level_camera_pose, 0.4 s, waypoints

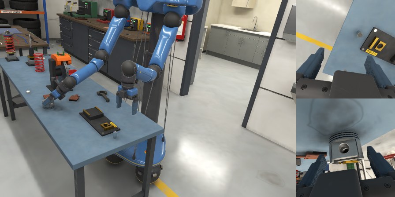R -594 700 1343, -69 71 16, -23 0 -97, 94. L -61 550 1035, 0 100 0, -82 0 58, 94. Base. Camera 753, 4 42 91, 100 -10 0
R352675586431571516477500403094 L485637509500600500418500558094 B500500500

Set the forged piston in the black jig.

R351683586431571515478500402094 L485638509
